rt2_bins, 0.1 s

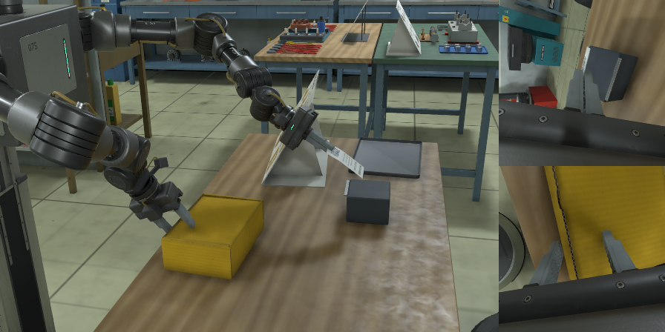R 460 -97 84, 39 38 -84, 92 -9 38, 54. L 786 179 193, 84 -23 -48, -49 1 -87, 0. Base. Camera 896 -1258 726, -20 90 -37, 98 21 -3

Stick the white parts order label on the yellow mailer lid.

0 128 128 129 128 128 128 130 117 119 128 128 128 128 255 128 128 128
